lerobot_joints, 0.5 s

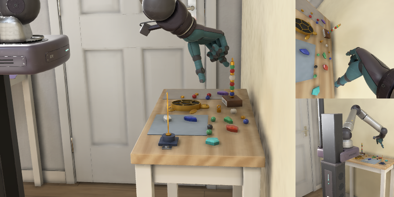R joints -16 54 -50 100 -73 -70 31, 612 -61 170, 38 -5 -92, 52 84 17, 72, tips 15 -12 123, 15 105 124, 7 44 75, -10 40 66, -22 39 60. Torso joints 688. Base. Camera 628 -1136 386, -17 95 -26, 98 17 -4
{"j1.pos": -15.9, "j2.pos": 53.8, "j3.pos": -50.4, "j4.pos": 99.7, "j5.pos": -73.2, "j6.pos": -70.2, "j7.pos": 30.9, "grip.pos": 75, "thumb_x.pos": 15.1, "thumb_y.pos": -12.2, "thumb_z.pos": 123.0, "index_x.pos": 15.5, "index_y.pos": 105.3, "index_z.pos": 123.9, "middle_x.pos": 6.5, "middle_y.pos": 43.9, "middle_z.pos": 74.8, "ring_x.pos": -10.1, "ring_y.pos": 40.1, "ring_z.pos": 66.3, "little_x.pos": -21.8, "little_y.pos": 39.2, "little_z.pos": 60.0, "t1.pos": 688.0, "forward.pos": 0.0, "left.pos": 0.0, "turn_left.pos": 0.0}

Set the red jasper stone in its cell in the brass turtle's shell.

{"j1.pos": -13.6, "j2.pos": 58.8, "j3.pos": -47.8, "j4.pos": 93.7, "j5.pos": -74.8, "j6.pos": -69.2, "j7.pos": 40.3, "grip.pos": 40, "thumb_x.pos": 15.3, "thumb_y.pos": 10.6, "thumb_z.pos": 113.8, "index_x.pos": 15.5, "index_y.pos": 79.4, "index_z.pos": 109.7, "middle_x.pos": 6.4, "middle_y.pos": 43.7, "middle_z.pos": 74.9, "ring_x.pos": -10.2, "ring_y.pos": 40.4, "ring_z.pos": 66.2, "little_x.pos": -21.6, "little_y.pos": 39.3, "little_z.pos": 60.0, "t1.pos": 688.0, "forward.pos": -0.1, "left.pos": -0.2, "turn_left.pos": 0.0}
